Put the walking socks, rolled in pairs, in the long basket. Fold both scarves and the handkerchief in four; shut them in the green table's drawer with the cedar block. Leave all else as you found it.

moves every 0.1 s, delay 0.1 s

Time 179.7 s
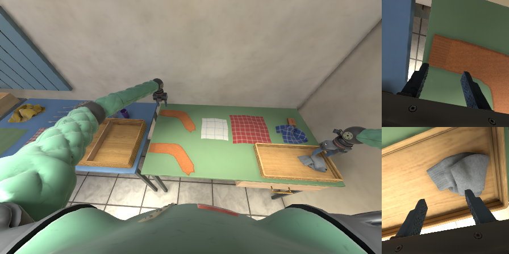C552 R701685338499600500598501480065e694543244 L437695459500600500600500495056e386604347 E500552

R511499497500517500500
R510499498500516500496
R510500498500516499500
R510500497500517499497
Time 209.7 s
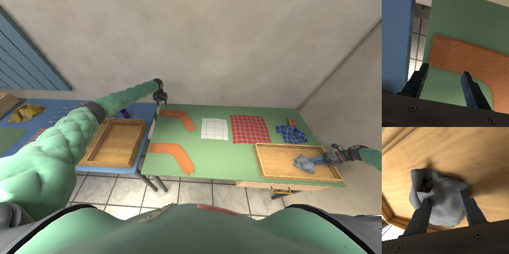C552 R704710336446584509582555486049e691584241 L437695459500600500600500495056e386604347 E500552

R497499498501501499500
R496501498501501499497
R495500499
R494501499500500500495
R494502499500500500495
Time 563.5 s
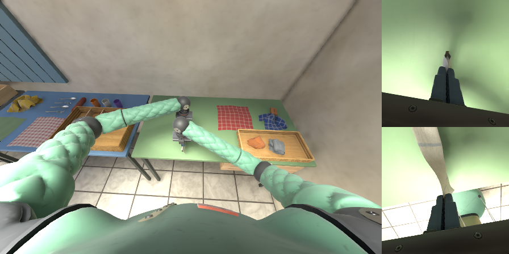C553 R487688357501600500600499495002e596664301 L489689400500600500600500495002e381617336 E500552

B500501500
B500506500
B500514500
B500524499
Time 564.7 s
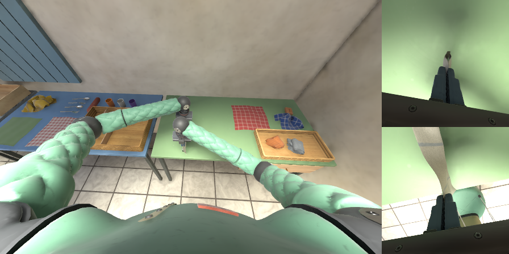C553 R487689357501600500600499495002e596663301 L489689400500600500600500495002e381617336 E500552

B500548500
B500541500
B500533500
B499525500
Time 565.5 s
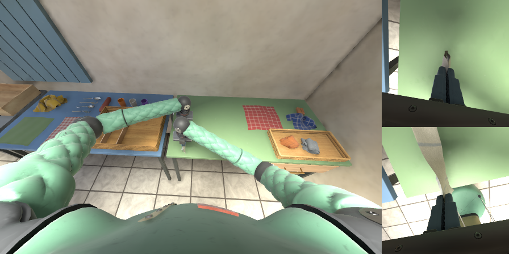C552 R488688357501600500600499495002e597663301 L490689400500600500600500495002e382617337 E500552

hold
hold
hold
hold
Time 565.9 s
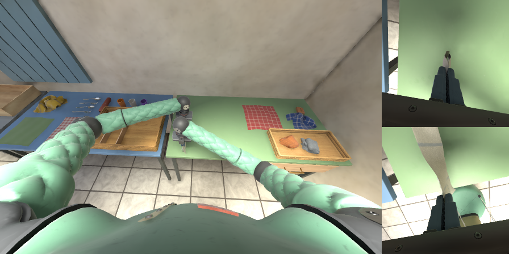C553 R487689357501600500600499495002e595664301 L489689400500600500600500495002e380617336 E500552

hold
hold
hold
hold
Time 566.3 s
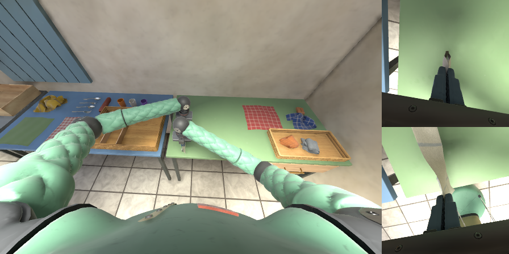C553 R487688357501600500600499495002e596664301 L489689400500600500600500495002e381617336 E500552

hold
hold
hold
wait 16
R496498497e497497507 L496498497
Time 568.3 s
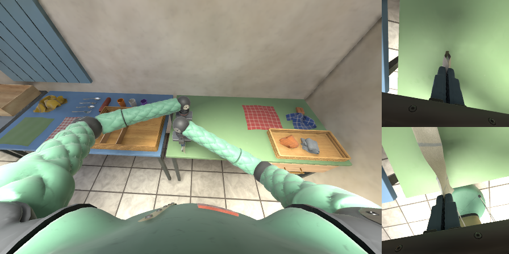C553 R487688357501600500600499495002e596664301 L489689400500600500600500495002e381617336 E500552

R490498495e496494512 L490498494
R484499492e494492516 L484499492
R481500490e489495512 L481500491
R479500489e484500506 L479500490
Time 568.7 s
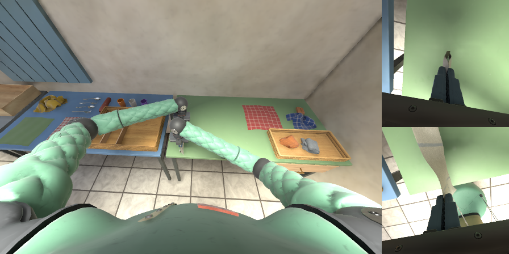C553 R481689355501600500600499495002e593661306 L482689397500600500600500495002e374617333 E500552

R480500489 L480499489
R483501489 L482500490
R486501491 L486501491500499501500
R490502493500500501500 L490502493
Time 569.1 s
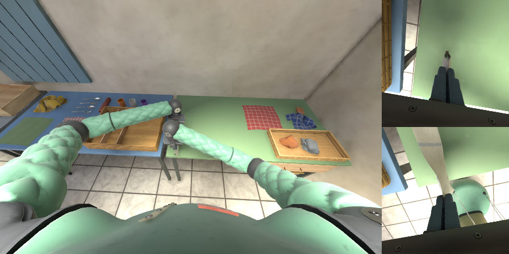C552 R473690351501600500600499495002e587663306 L475690393500600500600500495002e368616329 E500552

R493502494 L493502494
R496503496 L496502496
R499504497501499501500 L499504497500500501500
R502508498501499502500 L502508498500500502500
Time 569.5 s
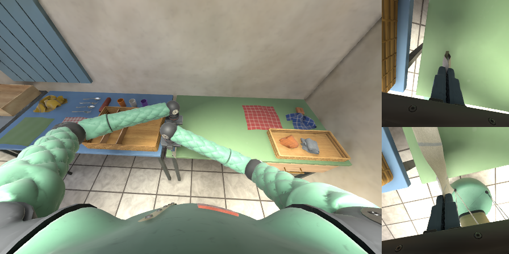C552 R471692349500600500600500496002e586664305 L473691392499600500600501496002e367616327 E500552

R506513499500500503500 L506513498501500503500
R509516499500500504500 L509516499501500503500
R510517498500500504500 L510517499500500504500
R510516498500500504500 L510515499500500504500
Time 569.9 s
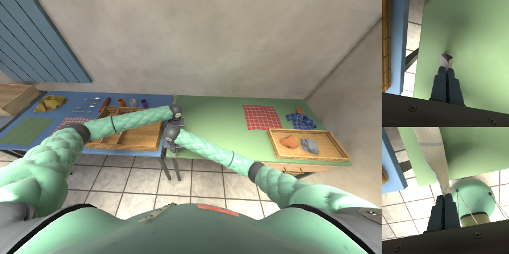C552 R474698349495600500600505496002e591666300 L475698392495600500600505496002e371620329 E500552

R510514499501500505500 L511513499501500505500
R511511499501500507500 L511511498501500506500e522504512
R512509499501500508500 L511509498501500508500
R512508499500500508500 L512508499501500508500
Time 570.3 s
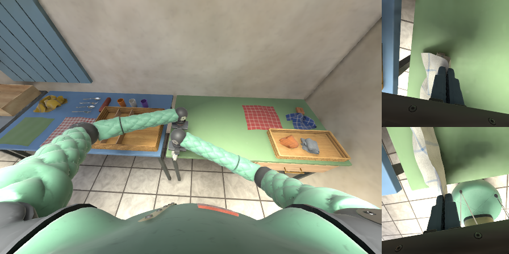C552 R477703349487599501599513496002e596667296 L479704391487599501599513496002e377621331 E500552

R513508498500500508500 L513507499500500508500
R512507499501500508500e515504482 L512507498500500508500
R512508498501500508500e514505480 L512506498501500508500
R511506498500500508500 L511507498501500509500
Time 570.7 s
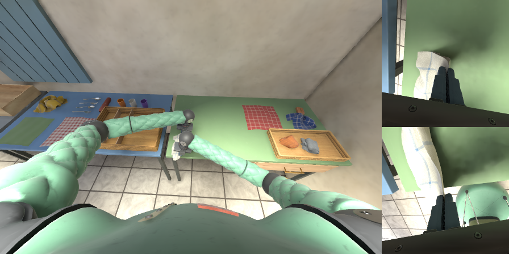C552 R482707349476597501597524496002e604668288 L483707391476597501597524496002e386623336 E500552

R511506498500500508500 L511506499500500508500
R510505499501500508500 L510505499500500508500
R510506498501500509500 L510504499501500508500
R511504499501500509500 L512504498501500508500
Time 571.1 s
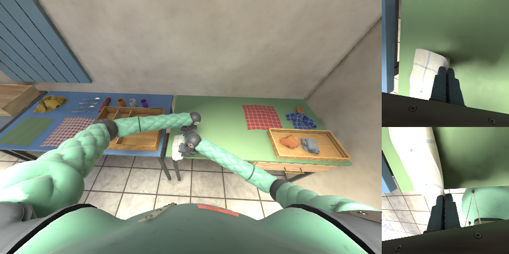C552 R487710349463593502593537496002e613668279 L488710391463593502593537496002e398625340 E500552

R512503499500500508500 L512503498500500508500
R513503499500500507500 L512502499500500508500
R514503499500500507500 L514501499501500508500
R516503498501500508500 L516502498501500508500e533500508
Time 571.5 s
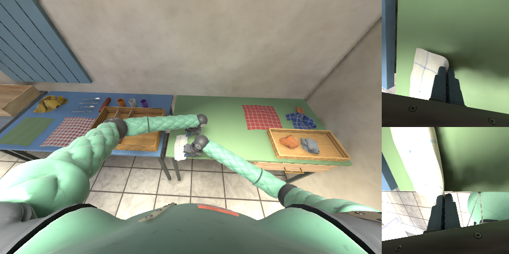C552 R492712348453588502588548496002e620667273 L494712391452588502588548496002e409626343 E500552

R516501498501500508500 L516501498501500507500
R516501498500500506500 L517500499500500505500
R515501498500500504500 L516501498500500504500
R515500499500500502500 L514501498500500503500
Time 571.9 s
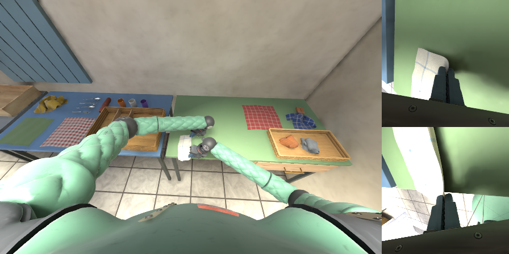C552 R499713348444583502583556497002e627664267 L501713391445583502583555497002e420627345 E500552

R513500498500500502500 L512500498500500502500
R510500498 L510499498
R507500499500500501500 L508499498501500501500
L503499499
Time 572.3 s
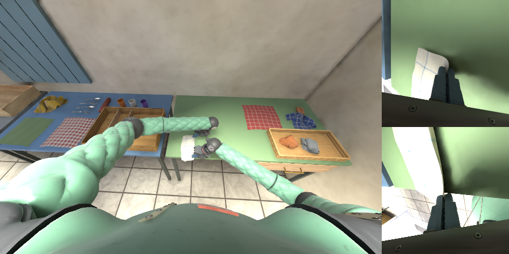C552 R504714348443582502582557497002e631662265 L506714390443582502582557497002e425628345 E500552

hold
hold
hold
hold
R499498499 L498498500
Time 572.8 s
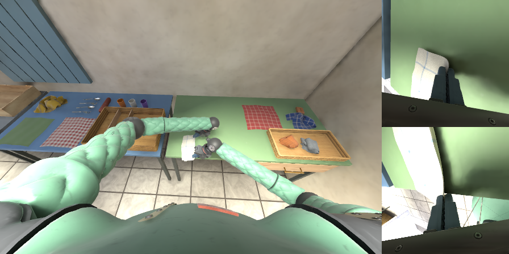C552 R504714348443582502582558497002e631662265 L506714390442582503582558497002e426628345 E500552

hold
R498499499
hold
hold
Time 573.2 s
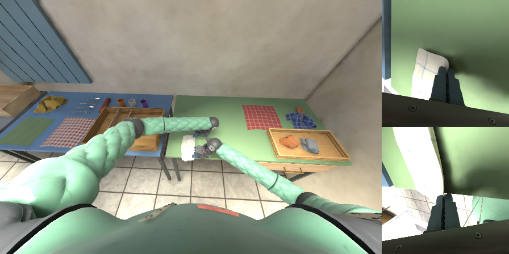C552 R504714348443582502582558497002e631662265 L506714391442582503582558497002e426627346 E500552

R497497499500500500510 L496498498499500500510
R494496499501500500517 L493497498499501500517
R494496499 L494496499
R496496499500501500511 L497495499500500500517
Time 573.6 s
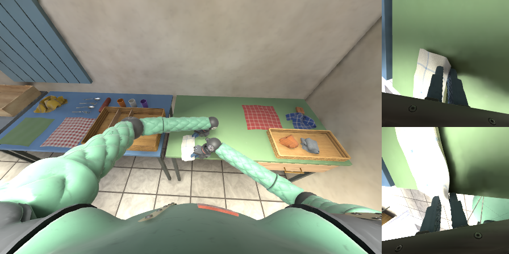C552 R502713348443582503582558497019e630663265 L504713390442582502582558496019e424627346 E500552

R501495499500501501500 L502494499500500501500
R506493499500500503503 L506493499500500503503
R511492499500500504500 L511493498500500504500e520495505
R514492498500500503500 L513492498500500503500e522489510
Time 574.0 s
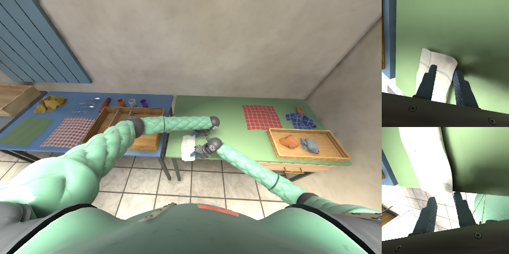C552 R505711348440580503580560496030e633661264 L507711390440580502580560496029e428626347 E500552

R513491498 L513490498e520483513
R511490499 L511489499e517480513
R510488499 L511487498e517478513
R509488498 L509487499e516480512
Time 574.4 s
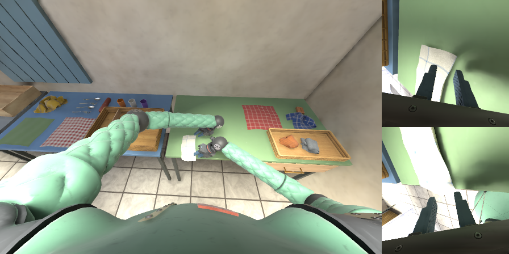C552 R510707348439579503579561496030e638658262 L512707390439579502579562496029e433618352 E500552

R505492498 L505491499e512488507
Le508497502
R499498499
hold
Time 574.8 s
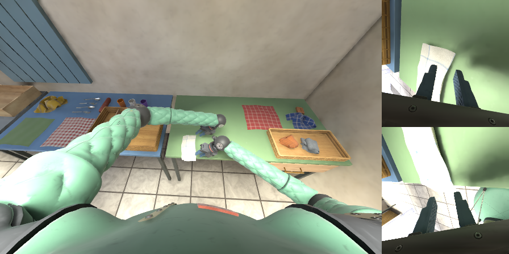C552 R512705348439579503579561496030e639657262 L513705390439579502579561496029e434614354 E500552

R499499499501499500500 L499498499
R500499499502498499500 L499497499500502500500
R502498499504496498500 L500496499499504499500
R503498499506494497500 L500495500499507498500
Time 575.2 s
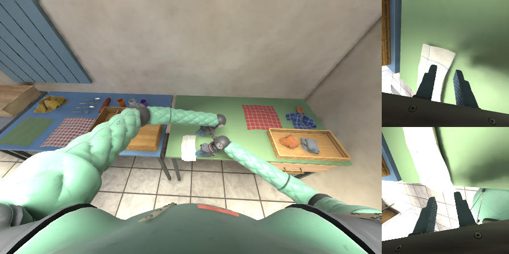C552 R512705348440580503580560501030e640656263 L513705390439579504579561493029e434613355 E500552

R504498499508492497500 L499494500498510498500
R504497499509490496500 L498493500497511497500
R504496499510489495503 L499492500497512497503
R504497499510489494500 L498493500497513497500
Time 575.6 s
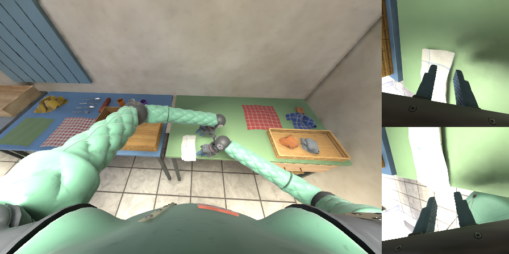C552 R514704348444582506582554520033e643654265 L513702390443582510579557478029e430610356 E500552

R504498499510489495500 L498493499497513497500
R504498499511489495500 L498493499497513497500
R503498498511489495500 L498493499497513497500e494490504
R503498497510489495500 L498494500497513497500e494490504
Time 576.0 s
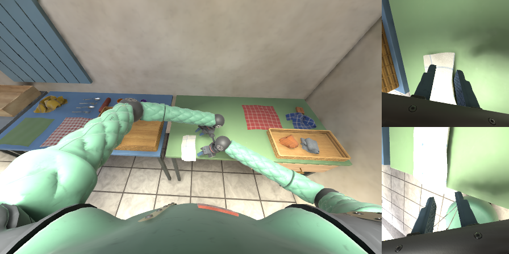C552 R516704347449585510580544541033e645651267 L513700390450585517575553460032e426606357 E500552

R503498497510489495500 L498494499497512497500e493491503
R503498498510489495500 L497495498497512497500
R502497498511489494500 L497494499497513497503
R502498498511489494500 L496495499497513497500
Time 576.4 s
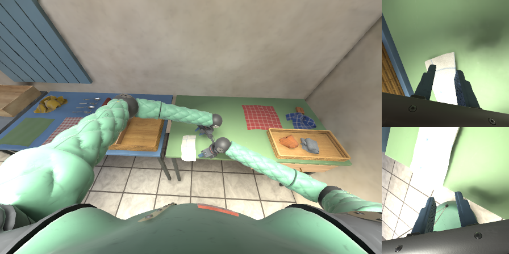C552 R518704347453587515575530559033e648648269 L512698391457588522568547444035e420602359 E500552

R502498497510489495503 L496495498497513497500
R502498497510489495500 L496496497497513497500
R501498497510489495500 L497496497497513497500
R500498497510489495500 L496496498497512497500
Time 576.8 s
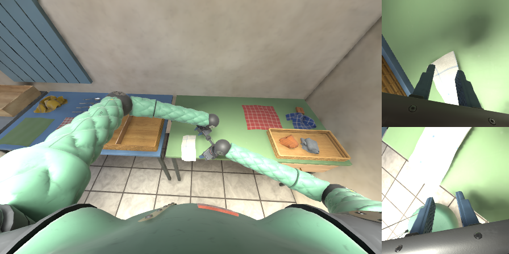C552 R519704346457588521565514574036e650646270 L511697390465590525558542430035e415599359 E500552

R501498497511489495500 L495496498497512497500e490492501
R501498496511489495500 L496496497497513497500e490492501
R501498496510489495500 L495496497497513497500e489493500
R500498496510490495500 L495496496497513497500
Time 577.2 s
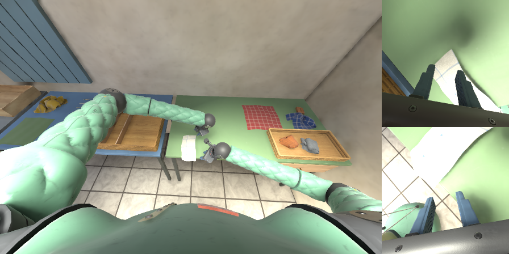C552 R520703345459587528552497585036e652643270 L510696389474593527545536418035e408595359 E500552

R500499497510489495500 L495497496497513497503
R500499496510489495500 L494498496497513497500
R500498496511489495500 L494498496497513497500
R499498496511489495500 L495497495497512497500
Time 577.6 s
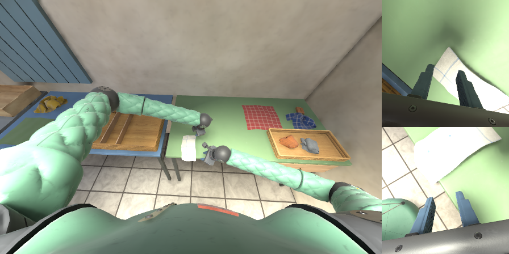C552 R520703344460585535537480591036e654642270 L508696388484595527529531409038e402592358 E500552

R499498496510490495500 L494497495497511497500
R500498498506494497500 L496498497498508498500
R500499499502498499500
R499499499
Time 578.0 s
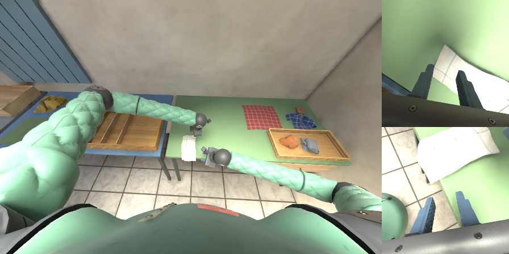C552 R520703343461583539527470591036e656641270 L507695387489596526520527406038e398591358 E500552

hold
R499499498501499499503 L499498499
R499499497504496497500 L496498497499505499500
R498498496508492496500 L494498496497510498500e491494499
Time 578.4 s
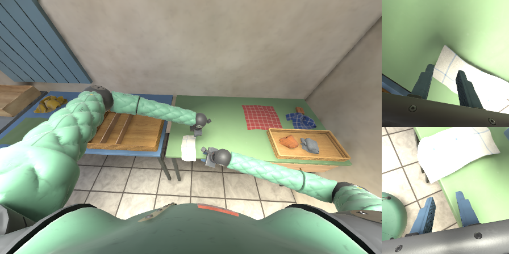C552 R520703343461583540524467591039e655640270 L506695387490596525517527405038e397591357 E500552

R498498496510490495500 L493498495497512497500e490493499
R499498496511489495500 L493498494497513497503
R500498495511490495500 L492499493499512497500
R499498495511493495503 L492499494502510496504
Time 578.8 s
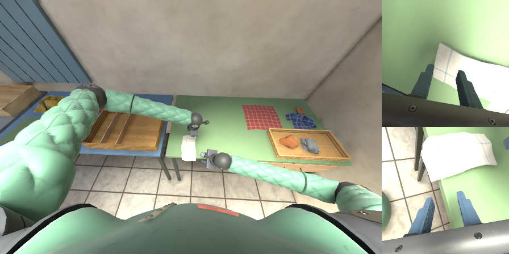C552 R520702342460579547508452587039e657639269 L504695385499597523500523403039e391587356 E500552

R497500494512497496500 L489499490508507495500
R496501493513501497500 L486498484512504495500
R494502491514502497500 L483498476514503495500
R491503491514503497504e487518482 L481499471515503494504
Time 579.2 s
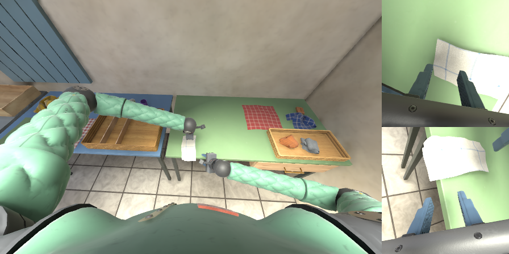C552 R519703339464571560504437577042e655644262 L498694378508593537495538408042e380590350 E500552

R490504491514503497500 L480499468515502494500
R490505491514502497500 L480500466515502494500e471518476
R490506491514502497500 L481501464515503494500e472520474
R491505493514503497504 L484500466515503495504e475521474
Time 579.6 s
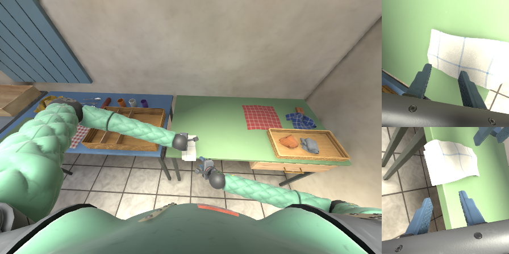C552 R515705336469559575503422563046e649652254 L491694365517581556496557418046e367597340 E500552

R491505494513503498500 L489500469515502495500e481523475
R493505495513502498500 L493500473516502495500e487523478
R494505497512502498500 L496503477516502497500
R494506497510502499504 L498506478516502498504
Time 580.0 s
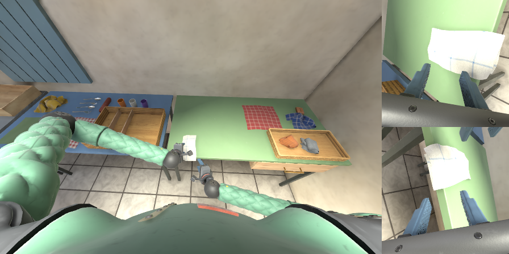C552 R512708335473545585502412547050e643658246 L487695354524565572497575433050e361608331 E500552

R494505498509501499500 L499509480516501499500
R495506498510501499500 L499512480516501499500
R495506498510501499500 L499516480517501498500e508527487
R495507498509501499504 L499518481517501498503
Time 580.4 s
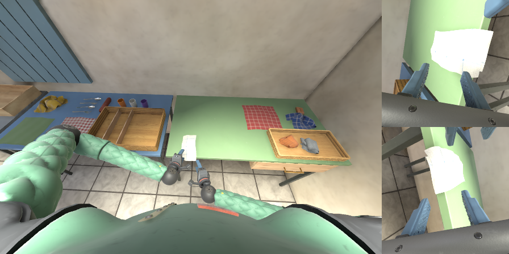C552 R510711334475534591502407535054e639661243 L487700346526549583498587450054e362617325 E500552

R496507499509501499500 L500521481516501499500
R496507498510502500500 L500522482516501499500e510531481
R497507499509502500500 L500522484515501499500e510529481
R497506499507501499500 L500520487513501499500
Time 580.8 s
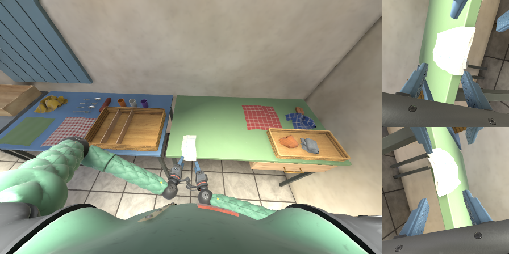C552 R508715334478520595501402521058e633666240 L487711338529524593499597475057e368633316 E500552

R497504499506500499500 L500516490510501499500e508519488
R498503499505500500503 L500511493507501500503e504515488
L500506495e501508492
R500500499 L500501498501500500500
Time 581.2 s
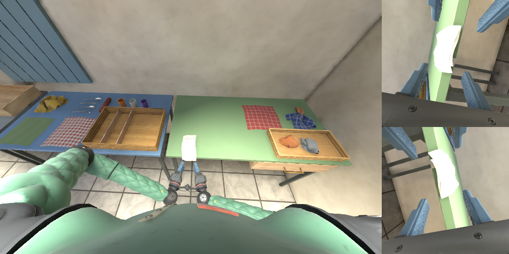C552 R507716334478513597501401514061e630667240 L487716335530514594499599486060e370639311 E500552

hold
hold
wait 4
R501499499 L501499499
hold
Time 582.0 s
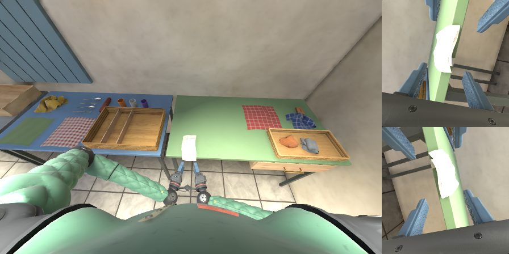C552 R507716334478513597501401514061e631667240 L487716335530514594500599486060e370639311 E500552

R501499499 L501499499
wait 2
R500500501 L501500501501500500500
R499501504501500499500 L501501503502500500500
R498502507503500499500 L501502506503501500500
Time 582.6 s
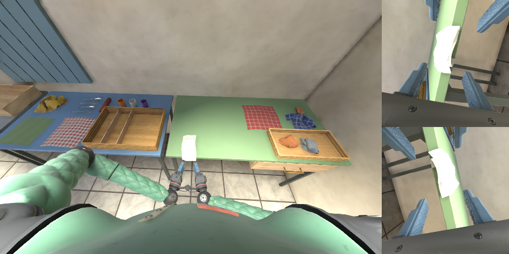C552 R507717335478513597501401514061e630667240 L487717336530513595500599486060e371640312 E500552

R498502508503500500503 L501503508503501500503
R498501510503499500500 L502503510503501500500
R498501511504499500500 L503502510504501500500
R498500512 L503501511
